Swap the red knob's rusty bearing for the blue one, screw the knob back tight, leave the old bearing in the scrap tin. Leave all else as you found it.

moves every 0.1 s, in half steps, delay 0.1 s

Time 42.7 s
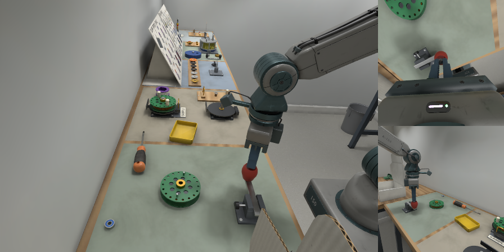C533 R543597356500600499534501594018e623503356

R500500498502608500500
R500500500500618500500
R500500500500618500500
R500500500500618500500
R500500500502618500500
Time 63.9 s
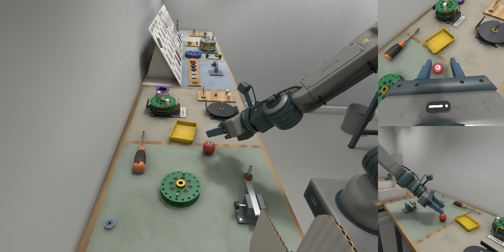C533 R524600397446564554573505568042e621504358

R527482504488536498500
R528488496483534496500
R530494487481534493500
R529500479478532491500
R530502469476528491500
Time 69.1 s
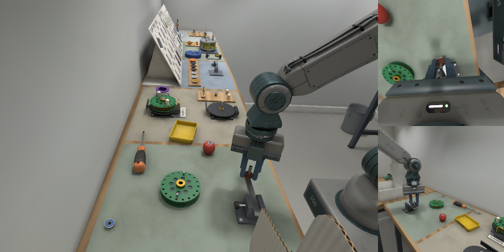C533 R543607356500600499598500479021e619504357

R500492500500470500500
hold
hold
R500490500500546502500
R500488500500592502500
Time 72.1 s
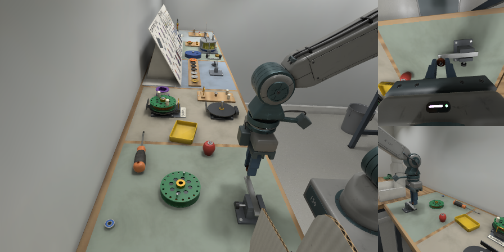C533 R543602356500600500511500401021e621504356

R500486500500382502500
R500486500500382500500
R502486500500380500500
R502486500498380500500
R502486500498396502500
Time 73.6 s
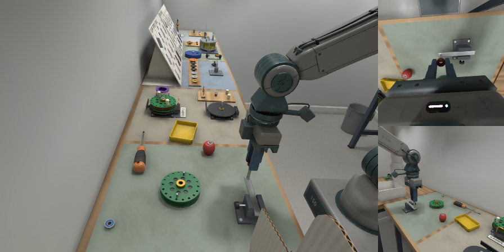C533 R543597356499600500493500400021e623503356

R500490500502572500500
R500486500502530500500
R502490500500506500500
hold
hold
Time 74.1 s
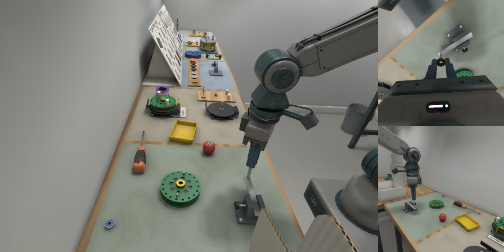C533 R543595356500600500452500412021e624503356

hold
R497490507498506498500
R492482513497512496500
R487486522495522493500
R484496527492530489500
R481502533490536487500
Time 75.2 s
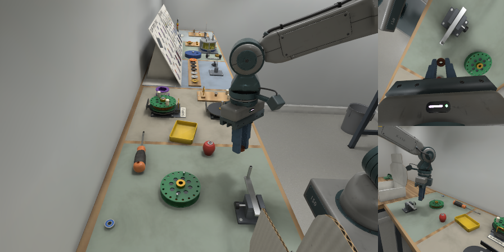C533 R536594367509599488421500438021e612506359

R478506532487536492500
R477506534487538494500
R476506532487538496500
R475508534485536496500
R474508532485536496500
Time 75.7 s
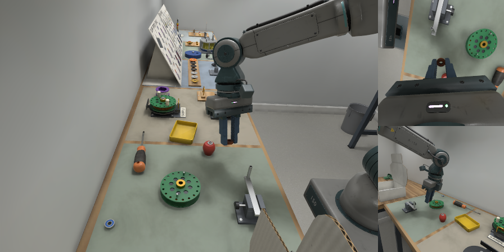C533 R531595376509596473405499468021e603509363

R475508534485536496500
R475508534486538498500
R475508534486538500500
R473510534486538500500
R472510532486536502500
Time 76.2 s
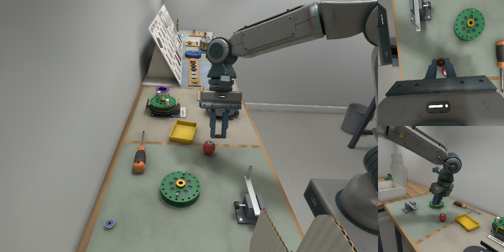C533 R524598384500591459400499500021e596512369

R473510534484536504500
R473508534484538504500
R471510537486538504500
R471510537486538504500
R471510537487536506500
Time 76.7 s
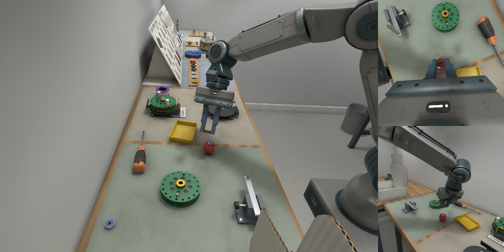C533 R517600393482585450405499532021e592515375

R471510537487536506500
R471512537487536508500
R471512537489538510500
R471512539489538510500
R471512539489538510500e491508509
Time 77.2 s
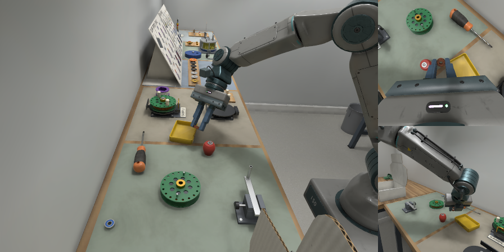C533 R510603403461577450421499561021e591517380

R470514541489538510500
R471516539490536512500
R473516538492534511500
R475514536494532511500
R480512529495526509500
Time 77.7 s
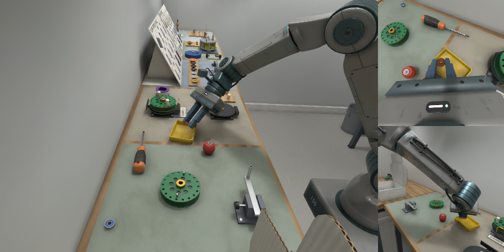C533 R503607413439568459444500583021e589519383

R487508520497518507500
R494504511498510502500
hold
R500500500
hold
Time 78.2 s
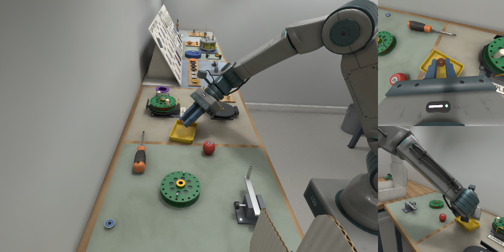C533 R500608417431565467456500590021e588520384

R500504500
R500518498
R497534496
R495538497
R495530497
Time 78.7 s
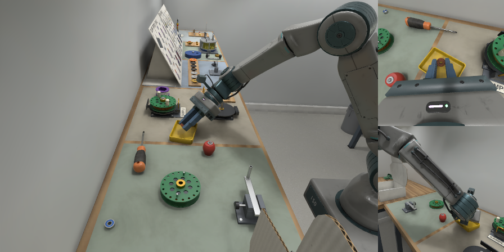C533 R499613417431565467456500590021e587521385

R498516498
hold
hold
R500498500500500500510
R500500500500500500509
hold
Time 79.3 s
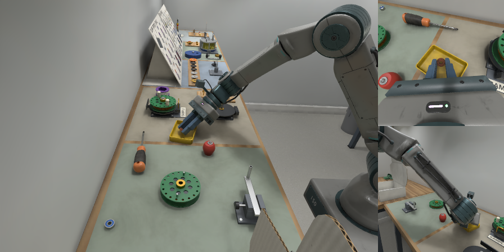C533 R499616417431565467456500590031e585523386

hold
R500496500
R504478501
R504458499
R500450488500498500500
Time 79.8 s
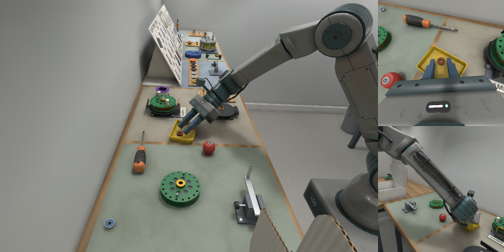C533 R499613417431565467456500590030e586522386

R491456469500494500500
R479468442498490502500
R468480420498486502507
R461490405498482500500
R459496399500482500500
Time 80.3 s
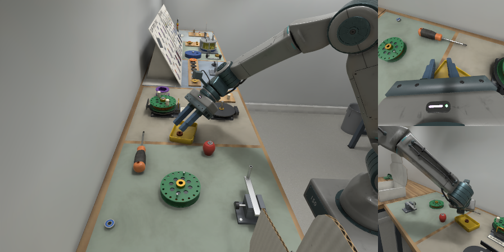C533 R494605404433564461450500586037e589519380

R459498399498482502500
R459498399498482502500
R459500399498482502500
R458502397498482502500
R459504399498482502500
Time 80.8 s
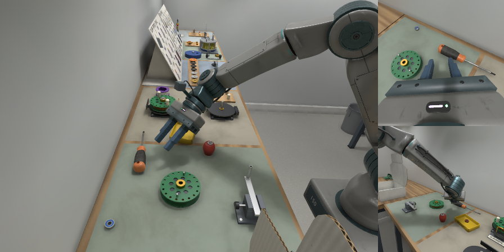C533 R483604378440563450436500577037e585520374

R459506401498482502500
R461506401500482500500
R461508399500482500500
R459510399498482502500
R459514401498482502500
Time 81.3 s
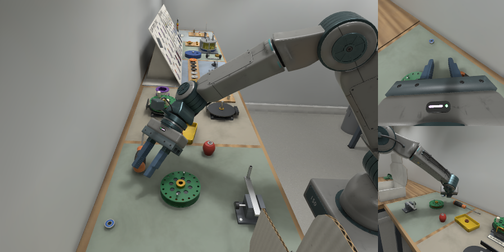C533 R473606353448562441425500566037e577524368

R462516409498484502500
R468518420498486500500
R477524443498490500500
R485528468
R492520487
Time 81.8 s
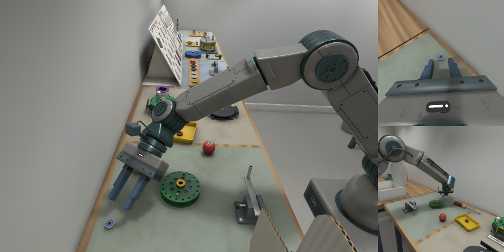C533 R464611333456561434417500556037e567532362

hold
hold
hold
hold
R492510485496506503500
R483518470491510505500
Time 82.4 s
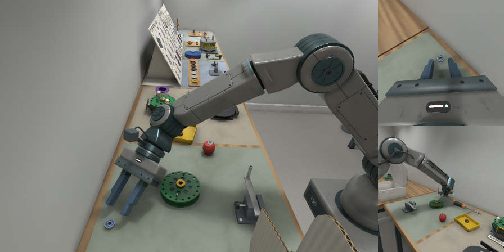C533 R463613332455560434417500556037e566534362

R481528466493508505500e484516490
R485526478
R492516487
R497506494
hold
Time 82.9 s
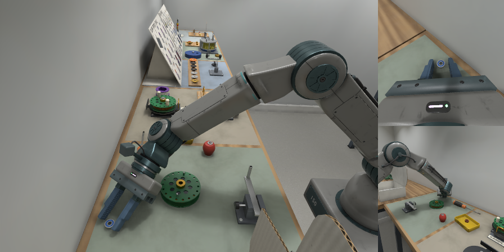C533 R460618326450556434420500560037e563537360

R500502498500500500464
hold
R500502498
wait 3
R500494498
R500482498
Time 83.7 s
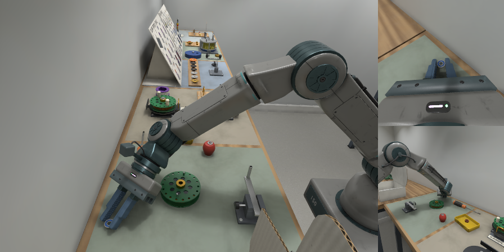C533 R460618326450556434420500560021e563537360

R504464501
R513454506
R539454516
R565460529
R589462539
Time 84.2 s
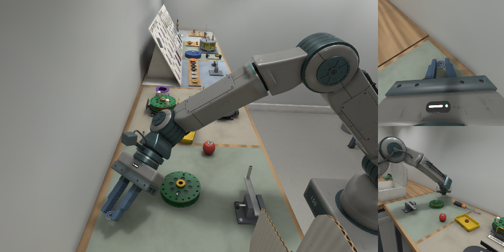C533 R463610327450556434420500560021e567532360

R597466542500498500500
R603470541500496500500
R604472543
R604474543500496498500
R604474543
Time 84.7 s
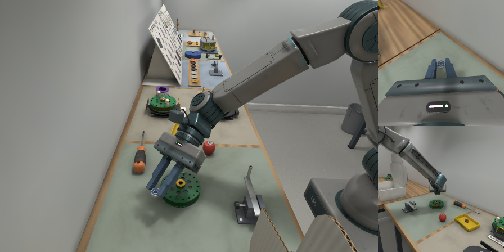C533 R487602337450556434420499560021e586517364

R606476545
R606478545500498500500
R606480545500496500500
R606482545
R606484545
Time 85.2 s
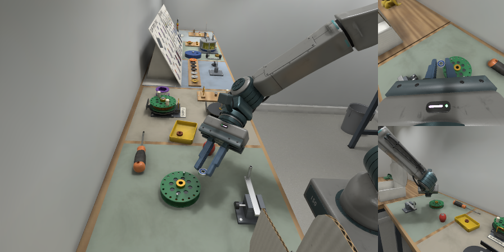C533 R514596348451556433419499558021e607507365

R606486545500498498500
R599490542500496498500
R591494539
R567502528
R545508520500498500500
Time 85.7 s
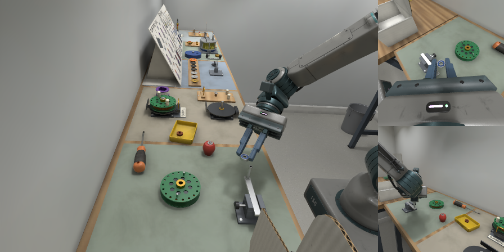C533 R540593359453556432418500557021e624503363

R522510509
hold
hold
hold
R498500498
R495500495
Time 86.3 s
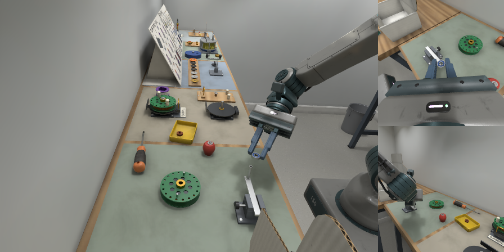C533 R546594361453556432417500556021e627503363

R495502493
R495502491
R494504489
R492504489
R492502489
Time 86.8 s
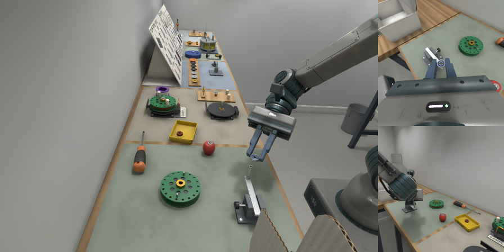C533 R545595359453556432417500556021e626503362

R495502491
R495502491
R495502491
R495502491
R497504492
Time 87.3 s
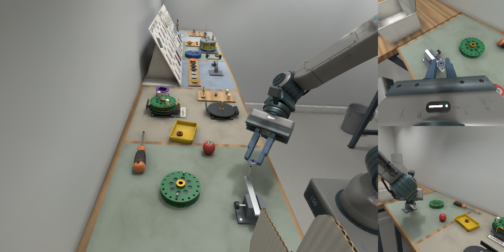C533 R543595356453556432417500556021e625503362

R498508498
R500510500
R500510500
R500510500
R500514500
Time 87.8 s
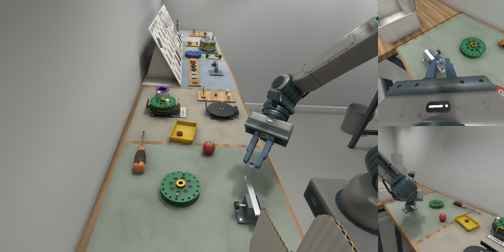C533 R542597356453556432417500556021e624503363

R500516502
R500518502
R500500500500500500500
R500496500502500498500
hold
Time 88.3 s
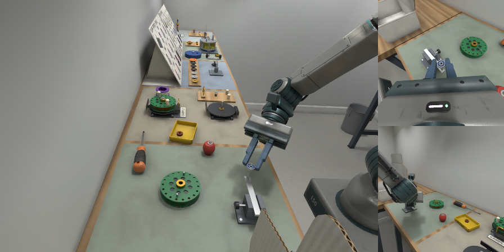C533 R542599355453555431417500556021e622504364

hold
hold
hold
R500500500500500500500
hold
hold
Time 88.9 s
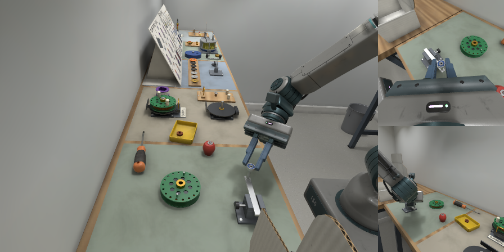C533 R542599355454557432417500556021e623504363

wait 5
R500500500500500500510
hold
hold
R500496500504500497500
R500492500507500495500
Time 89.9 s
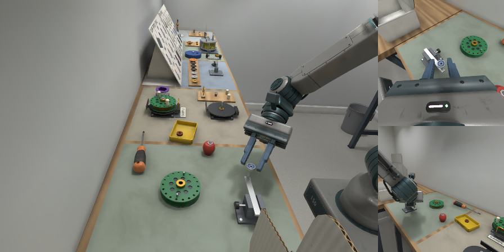C533 R542599355454556432417500556031e623504363

R502492500515500490500
R502498500522500485500
R500500500528500482500
R500500500530500481500
R500500502532500481500
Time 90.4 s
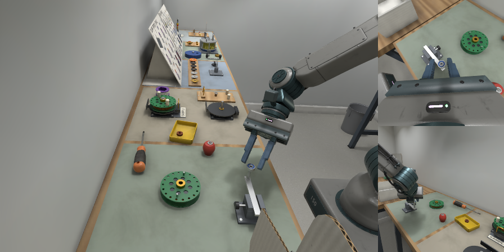C533 R542598355460570441417500556031e628503360

R502502502531500479500
R500500502531500479500
R500500502529500479500
R500500502529500479500
R502500502531500479500
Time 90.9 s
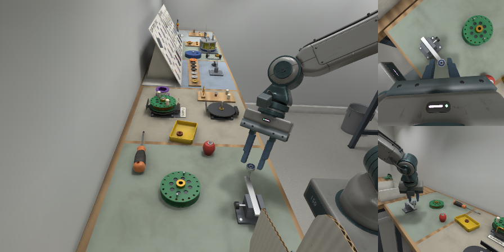C533 R542597356474589462417500556031e631503358

R502498502531500479500
R503498504532500481500
R501498504530500481500
R501496504526500482500
R500496502522500485500
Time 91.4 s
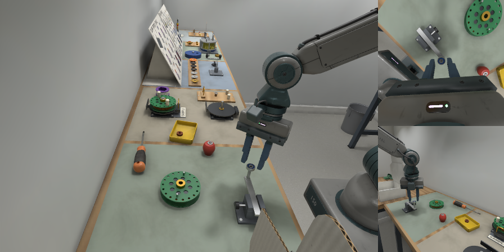C533 R543597356491599488417500556031e628503357

R502498502517500489500
R502500500509500495500
R500498500504500497500
hold
R500500500
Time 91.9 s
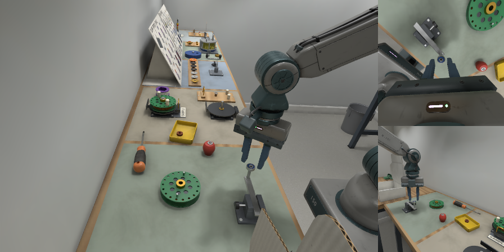C533 R543596357500600500417500556031e624503357

hold
hold
R500504500500500500481
R500508500
R500510500
R500508500
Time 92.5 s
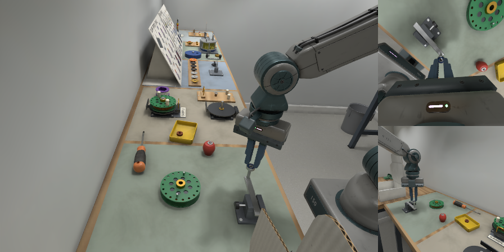C533 R543597357500600500417500556012e623503357

R500508500
R500512500
R500518500
R502528500
R502534500
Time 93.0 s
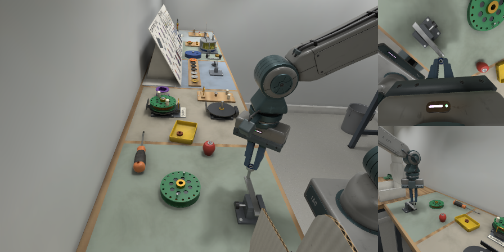C533 R543599357499600500417499556012e623503357

R502536500
R502534500
R500534500
R500534500
R502536500
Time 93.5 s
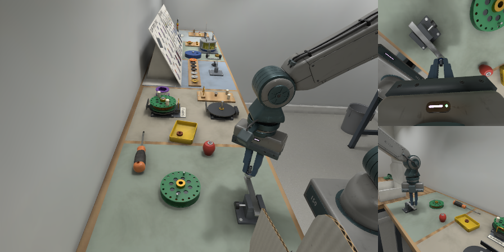C533 R543604357499600500417499556012e620504357

R502532500
R502528500
hold
R502530500
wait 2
R502508500
R502484500
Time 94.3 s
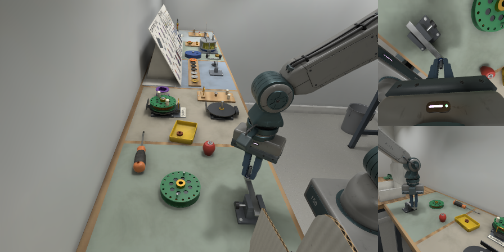C533 R543607356499600500417499556012e619504357

R502458500
R500438502
R494444513494502503500
R486458528487508508500
R479474552482514513500
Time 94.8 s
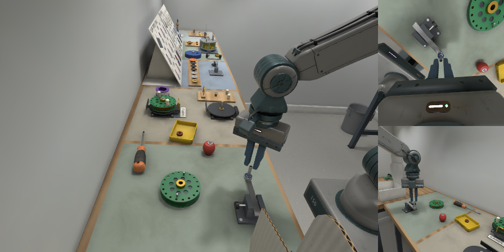C533 R543597357499600499417500556012e624503357

R472488571478518517540
R466506584477520520540
R465516588477522520533
R467522578477520522500
R471524565477516524500
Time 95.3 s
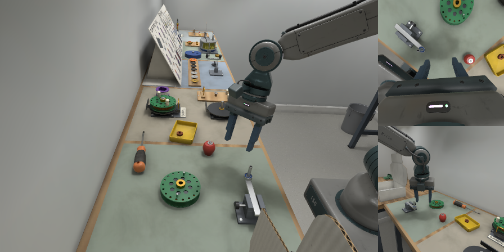C533 R536595375483597482427500568057e622504361

R475524552478514526500
R478522544476512526500
R481520535476510528500
R482520531476508530500
R484520529478508530500
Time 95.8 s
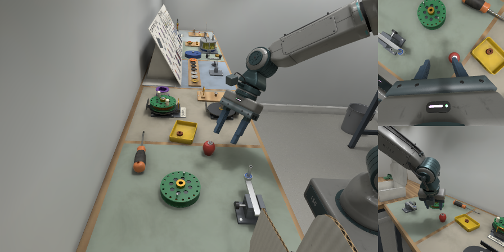C533 R530601388460585466436500577057e616505367

R484520529478508528500
R485520524480506527500
R487518520481506525500
R490514514485504520500
R494510511488502514500
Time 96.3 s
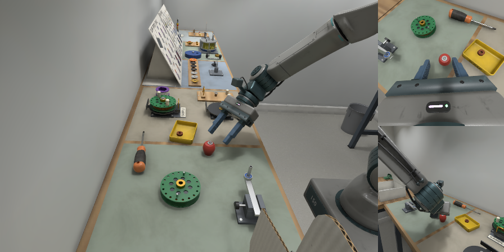C533 R526606395439565455441500580057e609509377

R497506505493502507500
R498502502
hold
hold
R491512493
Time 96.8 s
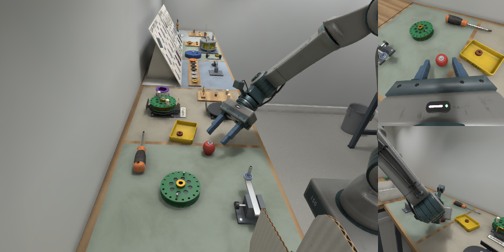C533 R525607396434559453442500581057e607510380

R482526487
R475538481
R475538481
R480532485
R484524490
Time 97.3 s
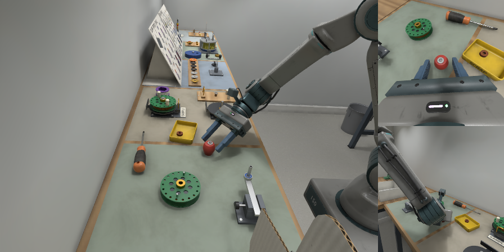C533 R521613393434559453442501581057e602513383

R491512495
hold
hold
R502500500500500500460
R502500500500500500460
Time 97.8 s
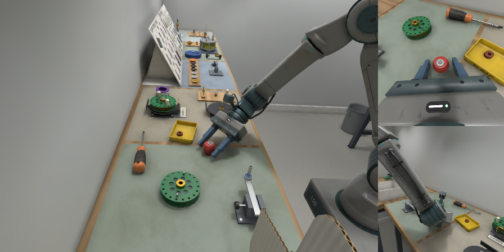C533 R519617392434559453442500581057e599514384

R500500500500500500460
R500500500500500500490
R500500500500500500490
R500500500500500500490
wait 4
R500492500
R500484500
R502474500
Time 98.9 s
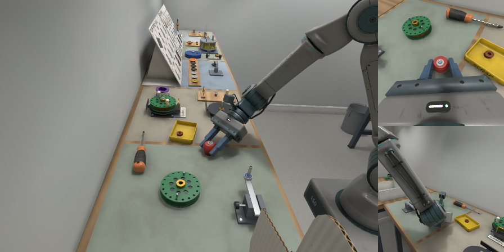C533 R519616392434559453442501581038e600514384

R505470495500498500500
R514470486500494502500
R527472476500490502500
R539472464500486500500
R550470454500484500500
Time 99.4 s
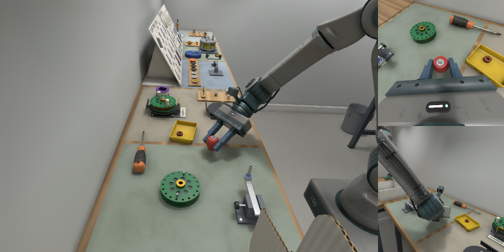C533 R521610389436558451439500579038e605511380

R558464445500480500500
R566458440500478500500
R567458437500476498500
R566460440500476498500
R559466447500480500500
